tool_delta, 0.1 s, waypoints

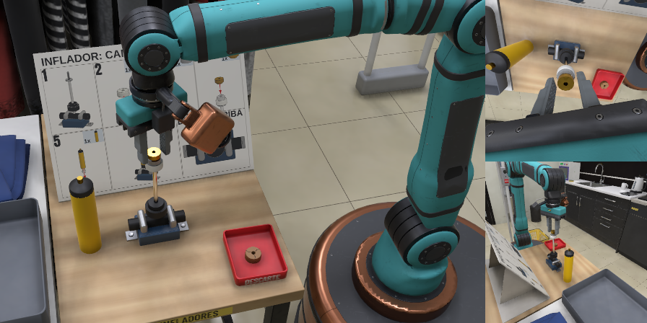R -108 746 807, 0 100 -1, 80 1 61, 34. Camera 1742, 4 69 73, 100 -6 0

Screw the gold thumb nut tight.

R500499501500500501466
